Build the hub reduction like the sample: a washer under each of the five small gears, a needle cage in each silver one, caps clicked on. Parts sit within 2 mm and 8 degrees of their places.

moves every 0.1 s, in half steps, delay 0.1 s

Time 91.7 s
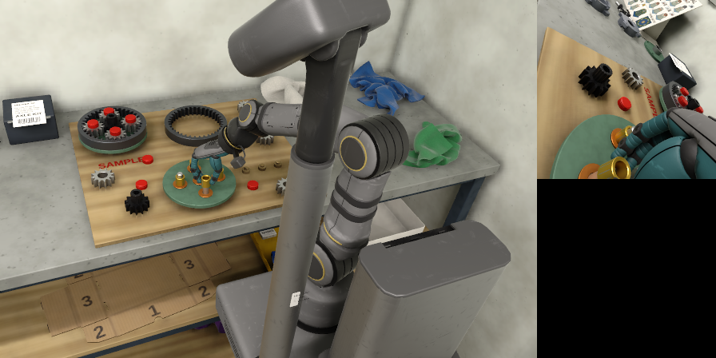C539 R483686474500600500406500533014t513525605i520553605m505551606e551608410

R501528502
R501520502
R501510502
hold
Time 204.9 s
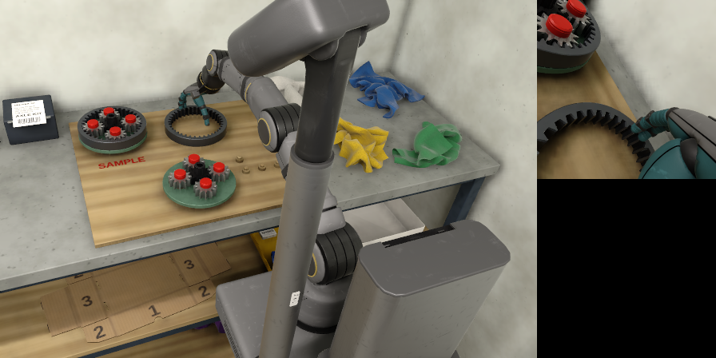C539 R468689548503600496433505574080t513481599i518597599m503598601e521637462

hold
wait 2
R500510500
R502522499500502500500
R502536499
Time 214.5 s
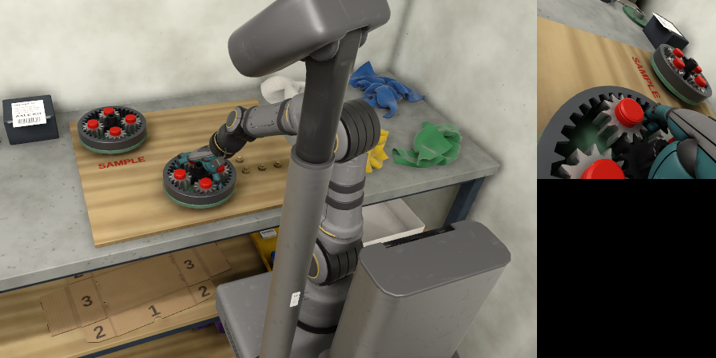C539 R478694481500599487416507554080t501483597i519609590m503611591e542609420

R501500509500486500500t510501502i499494504m501496502
R500502510499484503500t506507503i498491505m501496501
R500500510498486501500t503507503
R500500507500490500500t502487491i500498502m501499503
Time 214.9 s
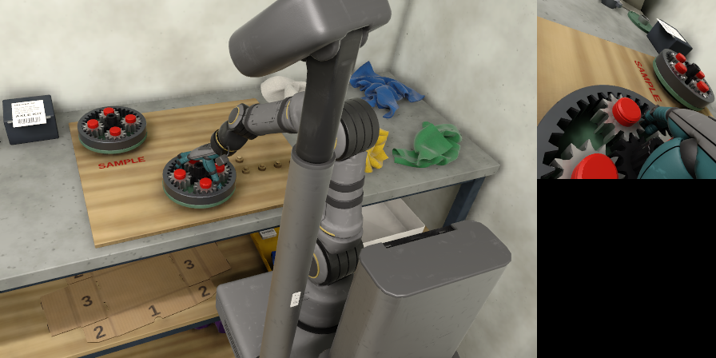C539 R478694483500599487412506547080t512483600i518602595m503605593e541609422

R499496506499492498500i500500501m500500503
R499492503499492498500i500500501m500499503
R503488501499490498500t500492494i500501500m500502500
R503484501499488498500t500498498i500499500m501502498
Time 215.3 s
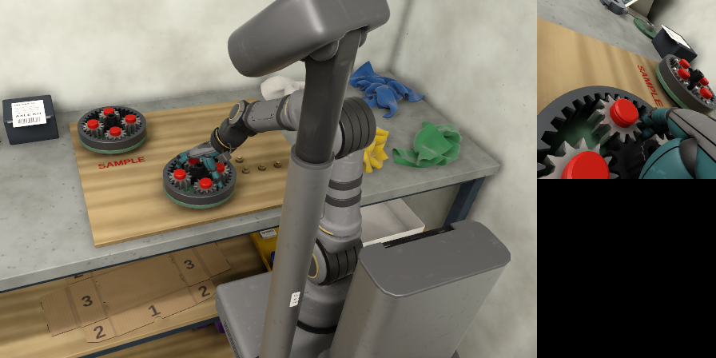C539 R478693484500599488410506543080t513479597i518601596m503600598e541609423

R503476501500490500500t499500500i500498501m501502499
R502466499t499500500i500497501m501501499
R502456499503496501500t499501501i500497502
R502442499507498500500t500505502i500494503m500497502
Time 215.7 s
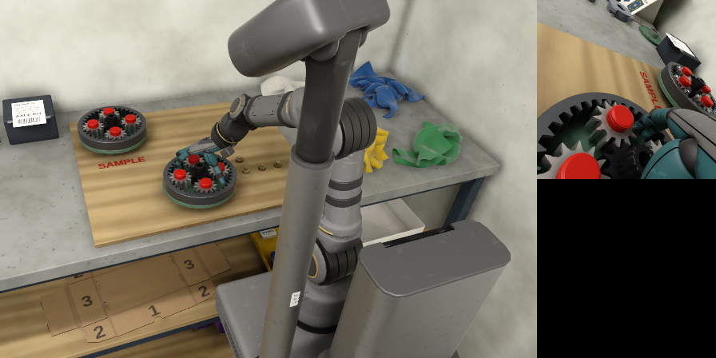C539 R478688483501599488408506538080t513480597i518599597m503602597e542609421

R502440499516500502500t500506503i500494503m500496502
R501446497520500501500t500500501i500500501m500498503
R502462499518500502500t500501501m500501500
R500480500t500508503i500497501m500499500
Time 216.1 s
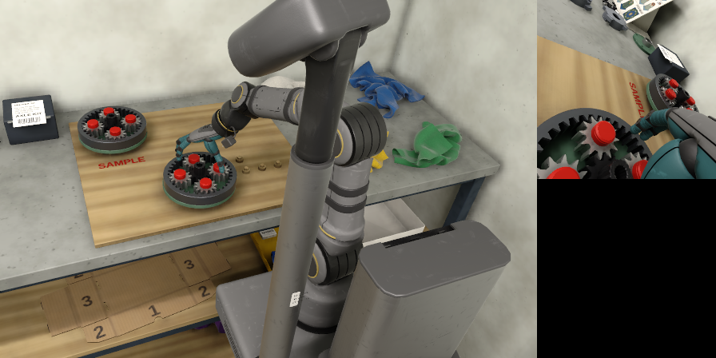C539 R478679483500600497408502538080t513483600i518596600m503599599e545608415

Rt500499499i500499500m500499500
Rt500496498i500501499m500499501
Ri500504499
hold
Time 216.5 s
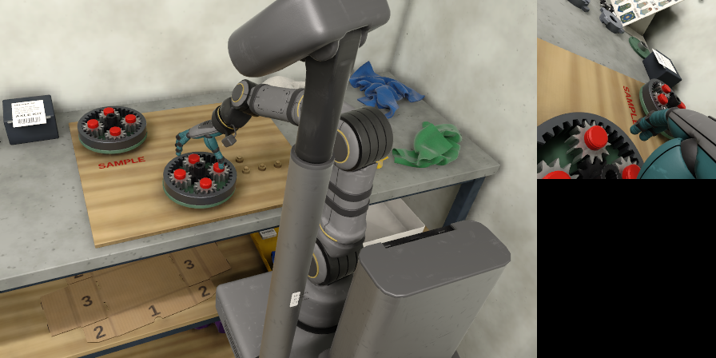C539 R478677483500600500408500538080t513483599i518596599m503598600e546608414

hold
Ri500499500
Rt500502502i501497503m501498502
Rt501506504i502493504m501495503
Rt500508504i502492504m502493504
Rt500508504m501493504
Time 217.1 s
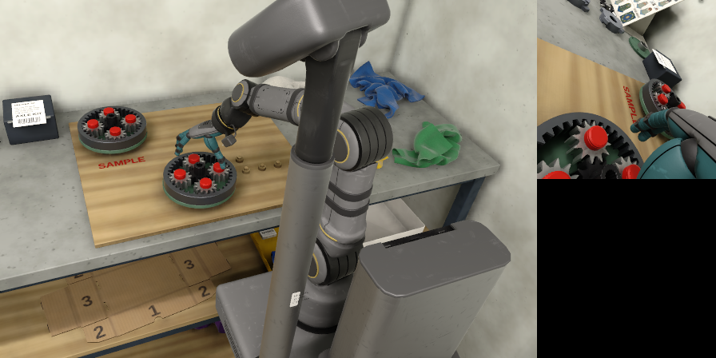C539 R478677483500600500408500538080t513483600i519596601m504596601e546608414

Rt499504502i501497502
Ri500498501
Ri500499501
Rt500502501i500497501m500499500
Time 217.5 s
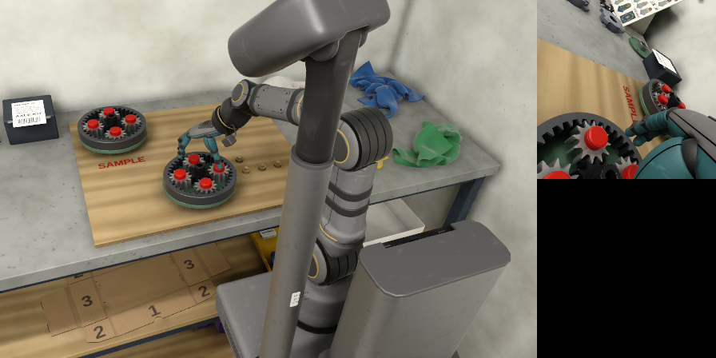C539 R478677483500600500408500538080t512490603i520589604m505590605e546608414

R505500497500492500500t500504501i500492501m500495500
R510500491500482500500t500507501i500493501
R519498482500472500500t500505501i500494500m501495500
R526498475500466500500i500496500m501495500
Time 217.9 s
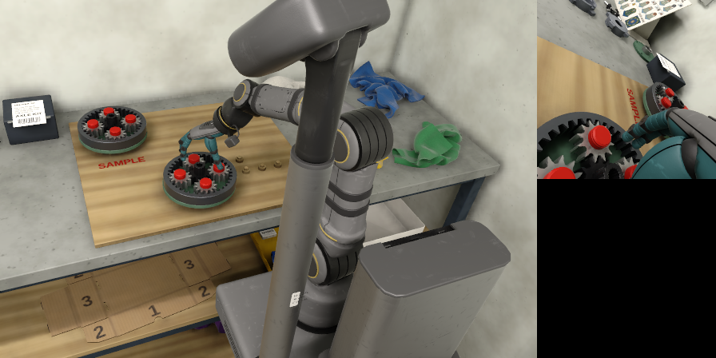C539 R480677482500600500405500530076t512494604i520581605m505585605e546608414

R532498469500462500500t500502500i500496500m500495500
R534500465500460500500t500502500i500495500m500495500
R536500464500460500500t500502500i500495500m500495500
R539500464500458500500t500502499i500495500m500495500
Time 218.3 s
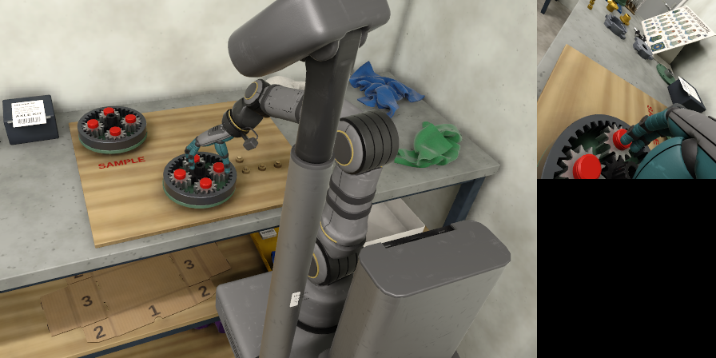C539 R485677476500600500400500507067t512498605i520575605m505579605e548608411

R539500464498458501500t500503500i500495500m500495500
R539500464498458501500t500503500i500495500m500495500
R536502464499458498500t500504500i500495500m500495500
R534504465499458498500i500495500m500495500
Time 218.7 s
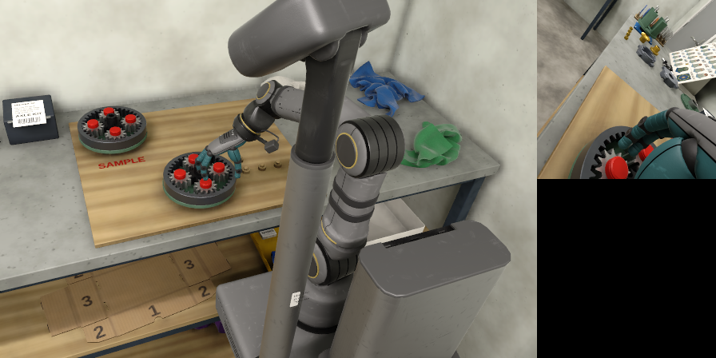C539 R492677469499600500402499482057t512501605i520569605m505573605e550608409

R530510470499460498500t500504500i500495500m500495500
R526516475500462500500t500503500i500495500m500495500
R520522484500464500500t500504500i500495500m500495500
R513522491500466500500i500495500m500495500
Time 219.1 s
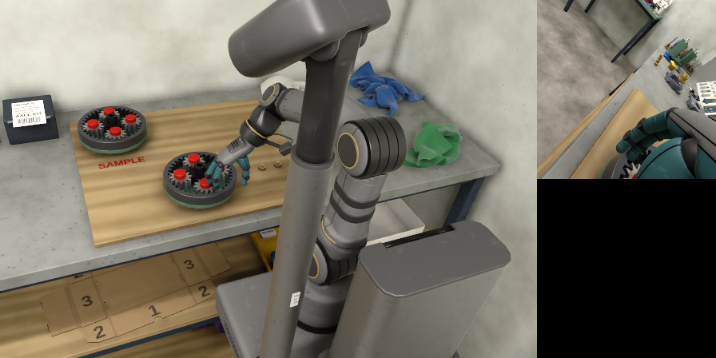C539 R497680464499600501409500459047t513505605i520564605m505567605e550608410

R505516497499476498500t500504500i500495500m500495500
R502508499499486498500t500504500i500495500m500495500
Rt500504500i500495500m500495500
Rt500505500i500495500m500495500
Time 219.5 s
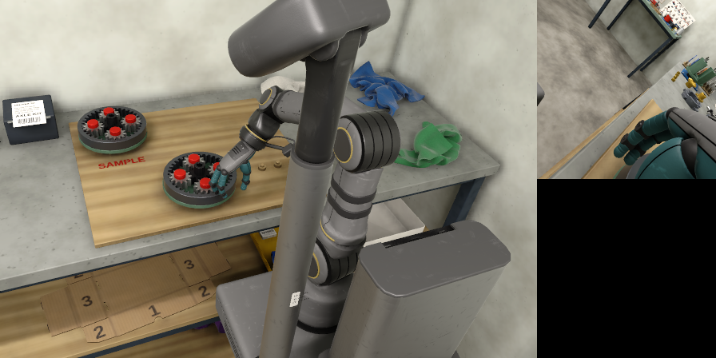C539 R497682463500600500414500449037t513509605i520558605m505561605e549608413

R499500503t500505500i500495500m500495500
Rt500505500i500495500m500495500
Rt500506500i500495500m500495500
Rt500506500i500494500m500495500
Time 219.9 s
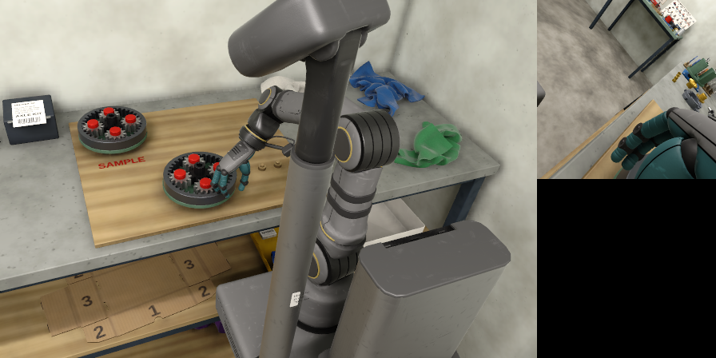C539 R497682463500600500414500449027t513514605i520552606m505556605e548608413

Rt500506500i500494500m500495500
Rt500506500i500494500m500495500
Rt500506500i500494500m500495500
Rt500506500i500495500m500494500
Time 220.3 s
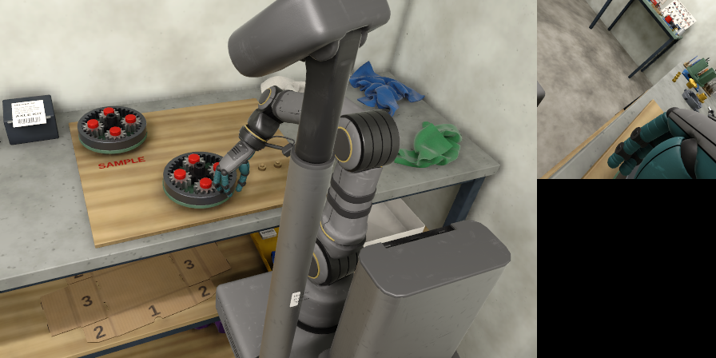C539 R497682463500600500414500449014t513521605i520546606m505550606e548608413

Rt500507500m500494500
Rt500507500m500494500
Rt500507500
Rt500507500
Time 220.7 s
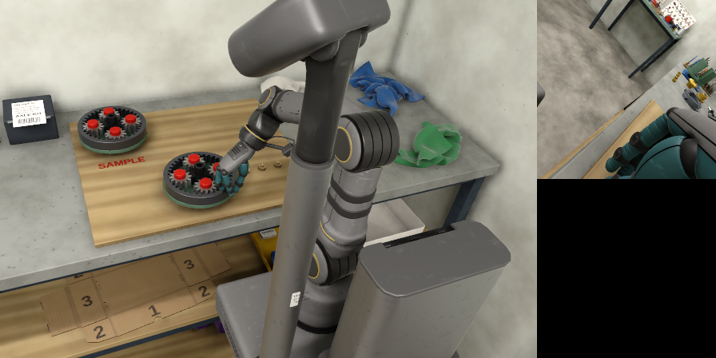C539 R497682463500600500414500449000t513529605i520542605m505542606e548608413

Rt500507500
Rt500504499i500499499m500499499
Rt501510496i499495498m499496497
Rt501513495i498494498m499494497
Rt501511496m500495498
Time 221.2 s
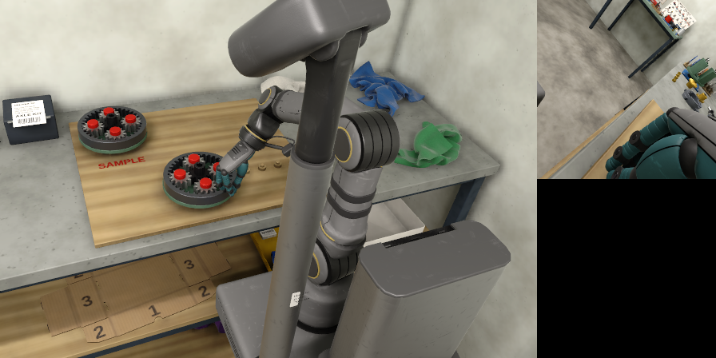C539 R497682463500600500414500449000t513535604i520541605m505541605e548608413

Rt500503499i499498499m500499499
Rt500502499m500499499
Rt500502499i500499499
Rt501504499
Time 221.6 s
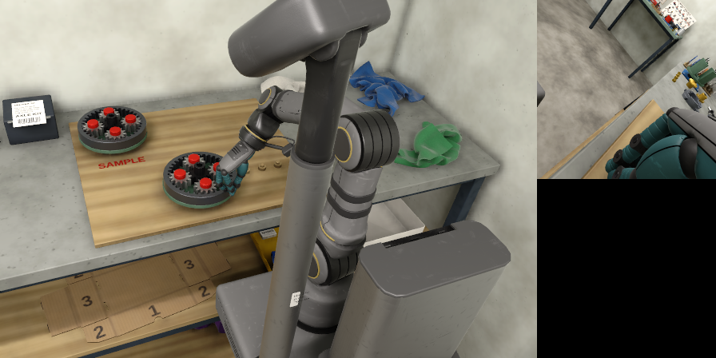C539 R497682463500600500414500449000t512534604i519540605m505541605e548608413

Rt501504499m500499500
R501504502
R499516503t500504498
R498530504
R496538508
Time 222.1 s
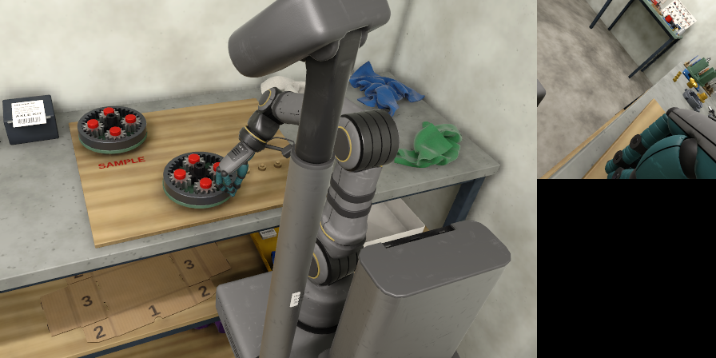C539 R497684464500600500414500449000t512534604i519539605m505541605e548608414

R494536509
R492524513i501501500
R490514514
R489504512
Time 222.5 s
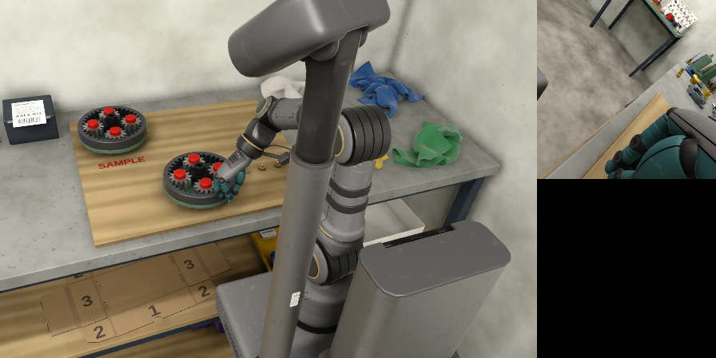C539 R496689465500600500414500449000t512534604i520539605m505541605e545608418

R492502510
R493498507
R494500509
hold
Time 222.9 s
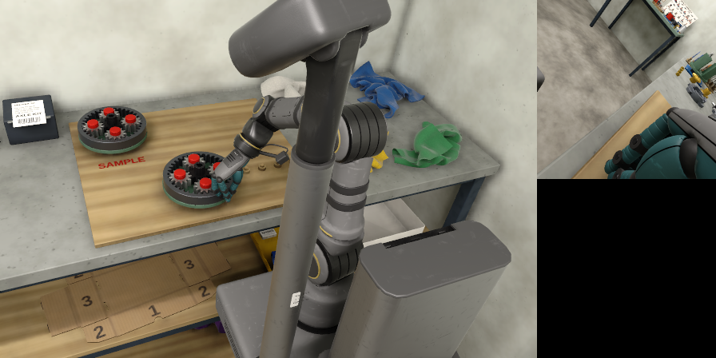C539 R494690467500600500414500449000t512534604i520539605m505540605e544608419

hold
hold
R508498494
R514494485
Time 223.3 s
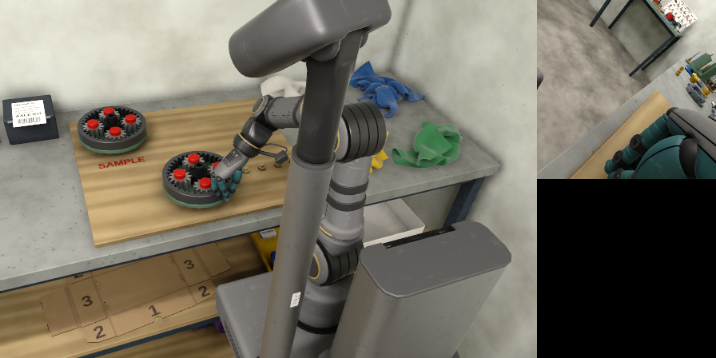C539 R495690467500600500414500449000t512534604i520539605m505540605e545608419

R518470483
R513444487
R508432494
R503438498
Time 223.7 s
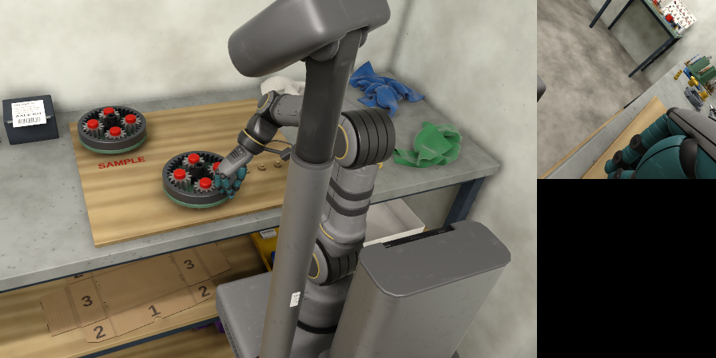C539 R497682464500600500414500449000t512534604i520539605m505541605e548608413

R503460501
R501480502
hold
hold
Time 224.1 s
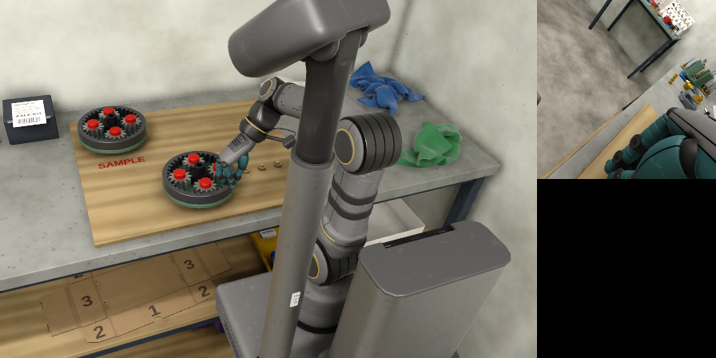C539 R497677464500600500414500449000t512534604i520539605m505541605e549608412

hold
R500484500t500501500i501504501m500502500
R500466500t500488501i502517503m501514502
R501440502t500475501i503531503m501528501
R501420502t500472500i502530501m500530500
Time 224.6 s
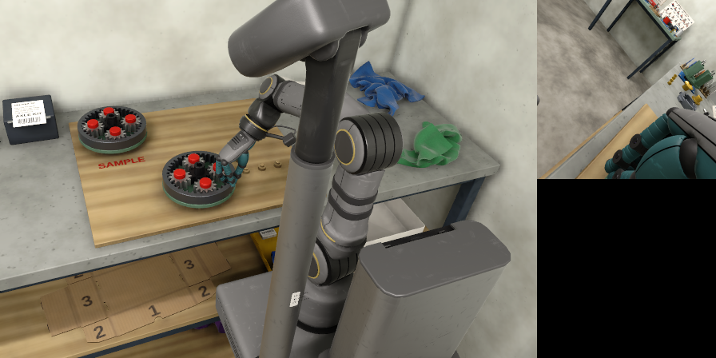C539 R497674464500600500414500449005t512529605i521546607m505548606e550608411

R501408502i499523498
R501408502i498512497
R501424502t501496500i498506498
R499444503
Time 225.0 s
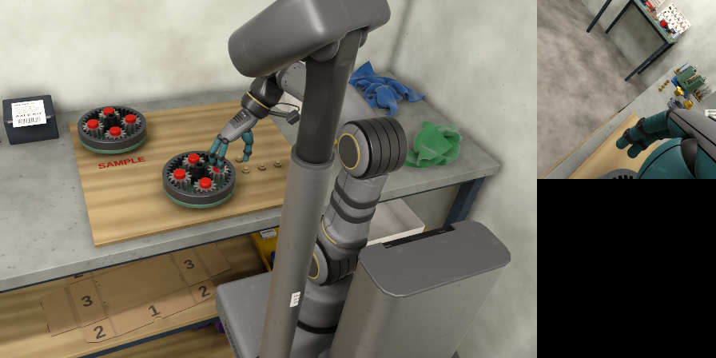C539 R497658464500600500414500449055t512505604i521573606m505573605e551608409

R499468503m500501500
hold
hold
hold
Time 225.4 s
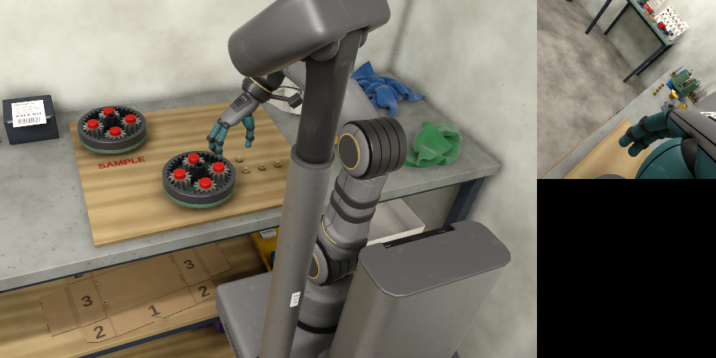C539 R497653464500600500414500449057t513504605i520574606m505574605e551608409

hold
hold
hold
hold
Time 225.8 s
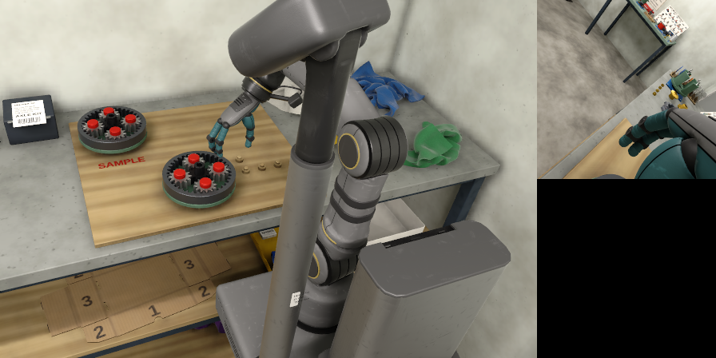C539 R497653464500600500414500449057t513504605i520574606m505574605e551608409

hold
hold
hold
hold
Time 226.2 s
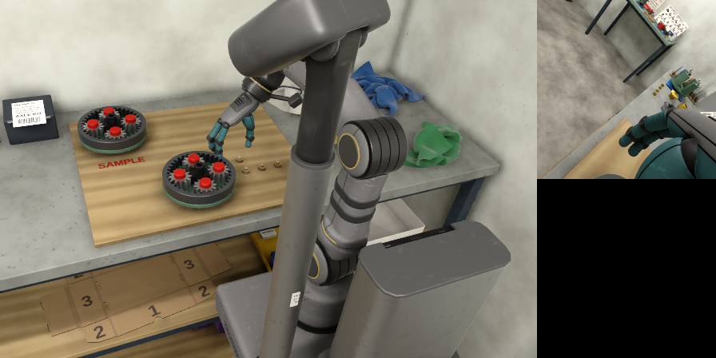C539 R497653464500600500414500449057t513504605i520574606m505574605e551608409

done
